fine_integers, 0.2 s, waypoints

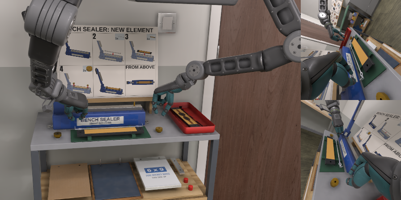R 183 -14 74, 9 12 -99, 56 82 15, 5, tips 15 33 124, 15 61 126, 6 43 74, -10 40 66. L 186 303 63, 56 0 -83, -9 99 -6, 5, tips 15 -33 124, 15 -61 126, 7 -44 74, -10 -41 66. Base. Camera -1015 331 504, 93 -23 -29, -23 -97 4
18258,-1358,7406,9138,29498,2208,459,1475,3270,12406,1534,6126,12572,614,4331,7415,-991,4013,6603,18583,30346,6268,-1350,25463,-384,461,1497,-3266,12446,1537,-6103,12582,661,-4350,7423,-978,-4059,6582,0,0,0

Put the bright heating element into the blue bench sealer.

18818,3558,6628,4438,30528,2396,432,1488,3308,12418,1504,6115,12568,652,4352,7364,-990,4013,6614,18398,30771,5646,-1300,25067,-309,495,1451,-3199,12457,1523,-6120,12585,649,-4352,7384,-976,-4058,6651,-5,41,5
